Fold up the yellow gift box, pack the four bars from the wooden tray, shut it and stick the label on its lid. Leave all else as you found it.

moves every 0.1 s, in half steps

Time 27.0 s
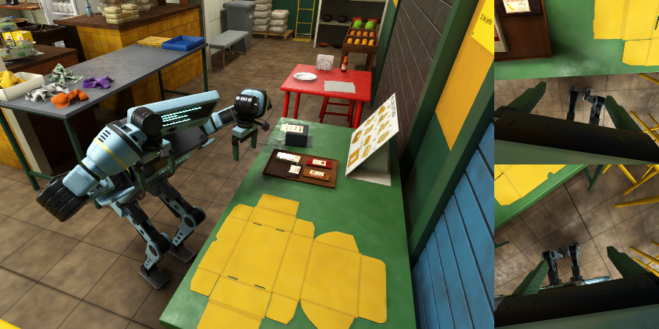C535 R424651446500600500442500418110e373634401 L496663507501600500442500419110e512637577

hold
R500496500 L500496500
R499486502e493482503 L499484502e505504492
R496472502e491468506 L497470501e506500487
R496460502498500499500e491460506 L497462501498500499500e503488488
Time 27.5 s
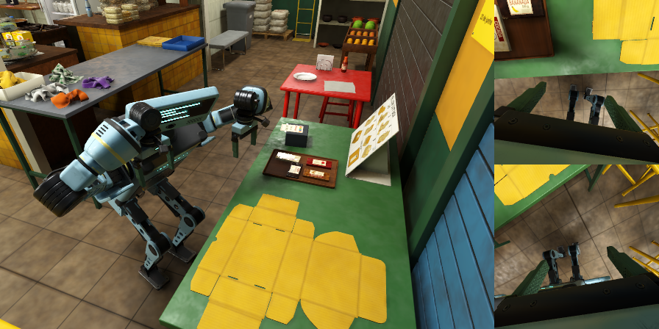C535 R423646447500600500442500418110e372630402 L496658508501600500442500419110e513637575

R498454499e496456507 L499454502e499480487
R500448500e495452508 L500448500e494468491
R500454500e496458507 L500454500e492462497
R500460500e494460506 L500460500e493460500
R500462500e494460506 L500462500e492460502
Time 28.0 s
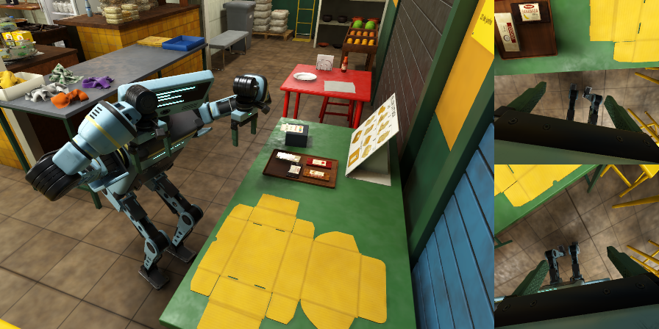C535 R423633447500600499442499418110e371618404 L496645508501600499442500419110e511628574

R500460500e494462506 L500460500e492460502
R501462498e497464505 L500464500e493462500
R503466499e495464504 L501466498e494464501
R502466501e495462504 L501466498e494462501
R500460500e494460506 L500460500e492458502
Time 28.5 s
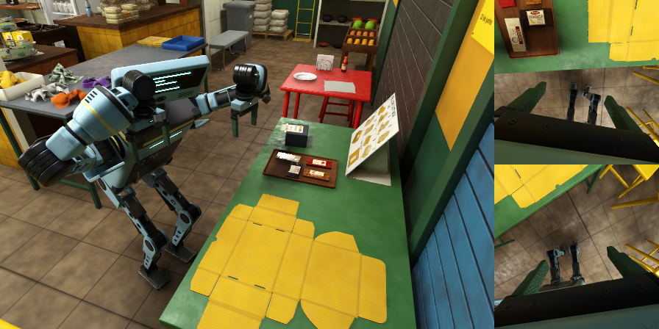C535 R423623447500600499442499418110e370607405 L496635508501600499442500419110e509617574

R501462498e494462506 L500462500e493462500
R501466498e495464504 L500466500e494466501
R501464498e497462505 L501464498e494462501
R500462500e497462505 L503464499e494462501
R500468500e496466502 L503470499e494466501
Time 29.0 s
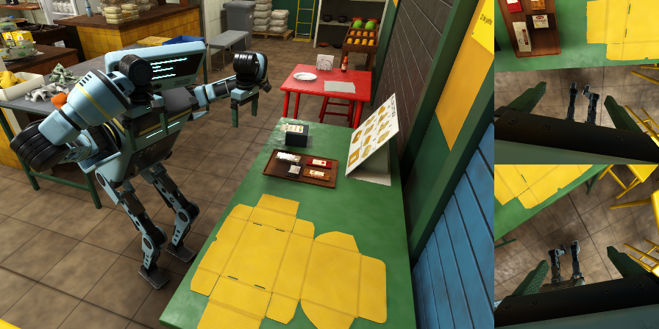C535 R423613446500600499442499418110e368596407 L496626508501600499442500419110e507607575

R503478499e494470501 L501478498e496470502
Re496484500 L501490498502500501500
R501500498502500501500
hold
R500498500500500500500
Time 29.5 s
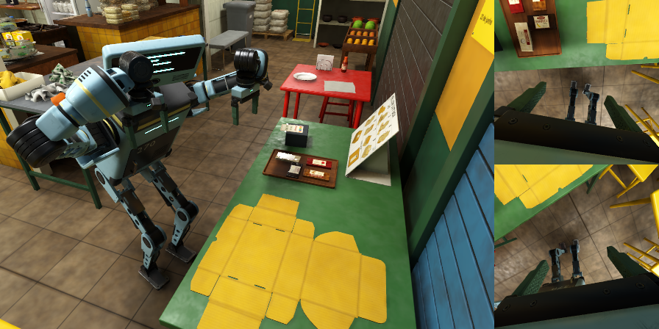C535 R424611446499600500442500418110e368593407 L496623507500600500442501419110e507603575

L499498502
E501500
E514503
E541508
E575515
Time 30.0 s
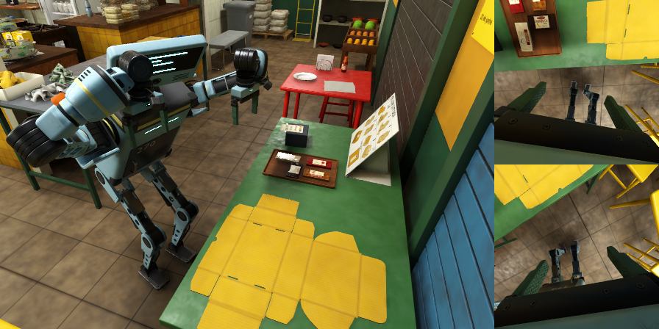C535 R424611446500600500442500418110e368593407 L496623507501600500442501419110e507603575

E603521
E616524
E609522
E585517
hold
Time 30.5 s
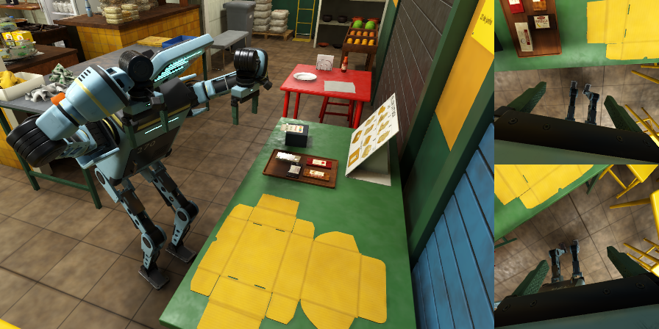C535 R424611446500600500442500418110e368593407 L496623508501600500442501419110e507603575

hold
hold
hold
hold
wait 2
R503516535527508499500
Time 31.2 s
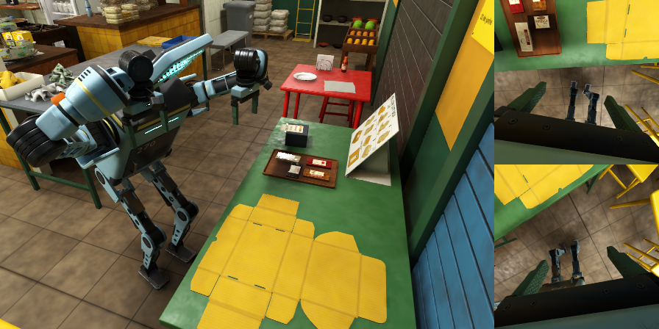C535 R424611446500600500442500418110e368593407 L496623507501600500442501419110e507603575

R507530571556516498500
R507524584569522498500
R505510585572526501500e473546477
R506494580572530508500e468544479
R509480571571532512500e471544482
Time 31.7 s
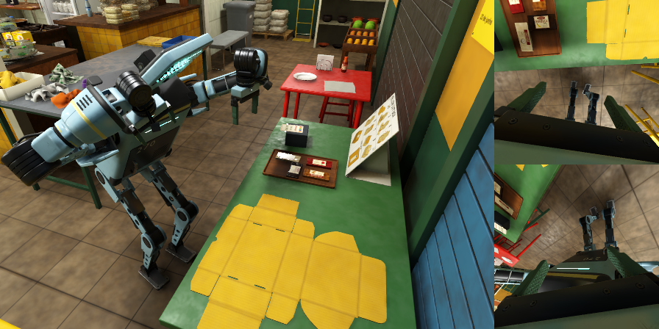C535 R425615467504583556426540445110e363604401 L496623507501600500442500419110e507603575

R513470559570534515500
R518462547569536517500
R523456532568536520500
R527454518564536523500
R531454504564538527500e465530495
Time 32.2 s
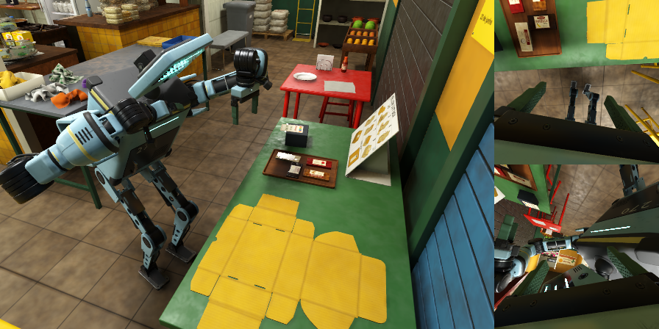C535 R430604479518536591409541501110e356616397 L496623507501600500442501419110e507603575

R535456491563538530500e459524497
R537464477561538530500
R542470467559538533500
R544478456558536536500
R544488448556536536500
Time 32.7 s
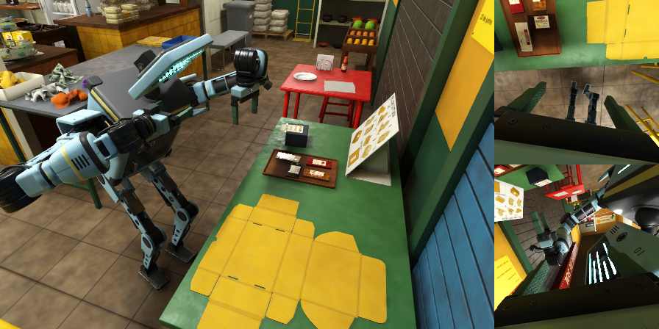C535 R441595472547494588412496547110e346623397 L496623507501600500442501419110e507603575

R543500439556536536500
R541512434554536537500
R535522434547534535500
R527526442540528531500
R514516466525516519500
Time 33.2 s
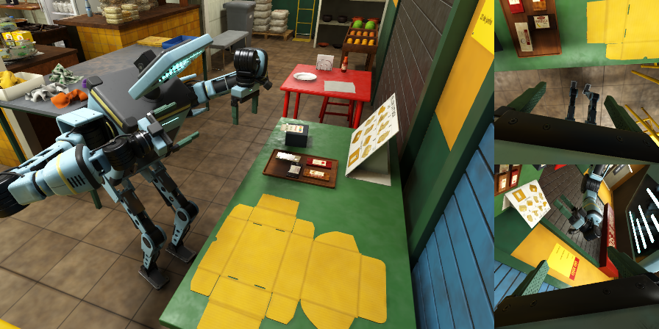C535 R452598455576480562439444556110e338628398 L496623507501600500442501419110e507603575

R504506488
R502500499
hold
hold
hold
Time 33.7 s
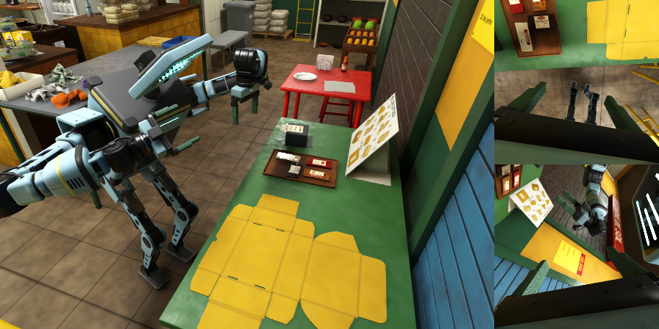C535 R452599454578480559442440555110e337628398 L496623507501600500442501419110e507603575

R520498466503522501500
R541498425508544504500
R543498395512558504500
R538502380514566504500e500506500
R525510391520560508500e504510499
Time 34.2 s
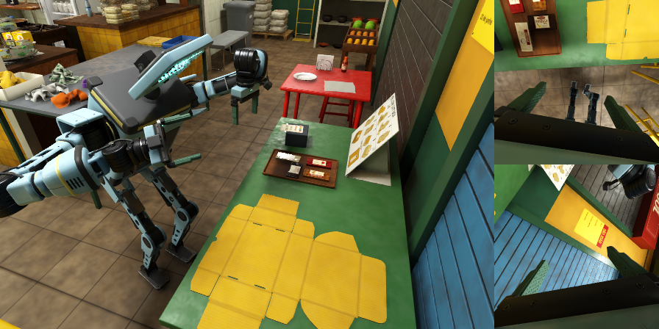C535 R462599430597480516474432568110e337628398 L496623507501600500442501419110e507603575

R515520413529546511500
R514538441544532519500
R515560468559520525500
R511574484563516530500
R506584492563516532500
